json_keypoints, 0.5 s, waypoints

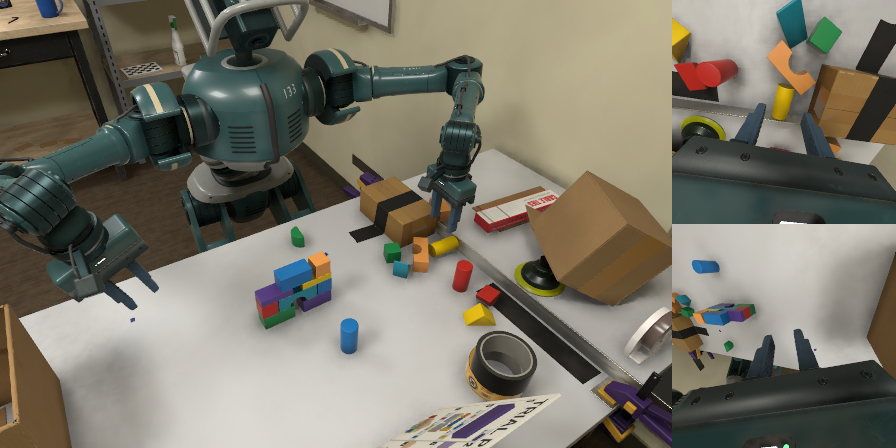R 449 -361 239, -5 31 -95, 16 -93 -32, 28. L 433 276 106, 0 1 -100, -100 7 0, 50. Base. Camera 999 -353 744, -67 41 -63, 52 85 0
{"right": {"points": [455.1, -398.7, 352.5, 444.8, -338.9, 246.3, 452.7, -383.8, 231.1]}, "left": {"points": [433.7, 275.0, 226.4, 398.5, 278.8, 106.5, 468.3, 273.7, 106.3]}, "base": [0.0, 0.0, 0.000]}

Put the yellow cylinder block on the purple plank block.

{"right": {"points": [455.4, -399.3, 352.8, 445.0, -339.6, 246.5, 452.9, -384.5, 231.4]}, "left": {"points": [435.2, 289.0, 202.4, 400.1, 293.6, 82.5, 469.9, 288.4, 82.3]}, "base": [-0.5, 0.0, 0.000]}
